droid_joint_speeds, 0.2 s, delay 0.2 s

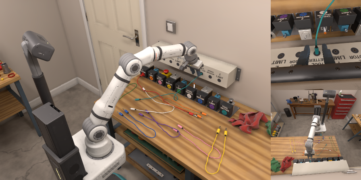R joints 17 34 67 7 57 -18, 744 -184 222, 38 -1 -92, 3 100 0, 30. Torso joints 382. Base. Camera -434 -910 1110, 54 60 -59, 69 -71 -9

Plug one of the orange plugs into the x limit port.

[0.02, -0.18, 0.29, -0.51, -0.13, 1.28, 0.72, 0.000, 0.000, 0.000, 0.00]
